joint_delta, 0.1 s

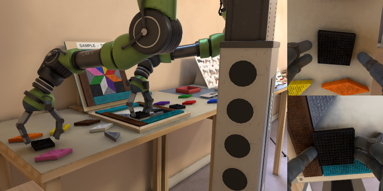R joints -23 -23 105 36 -62 113, 297 -71 38, 0 -2 -100, -21 -98 2, 54, tips 0 -36 145, 12 36 147, -12 35 147. L joints 2 -8 91 -39 -68 -105, 426 294 27, 0 0 -100, 40 92 0, 68, tips 0 43 145, 12 -42 147, -12 -43 147. Torso joints 816. Base. Camera -226 751 303, 51 -84 -20, -85 -52 0

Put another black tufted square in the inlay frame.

R494501493500508502485t500510499i500492499m500492499 L500505474495516514501t500500500i500500500m500500500 B500500500
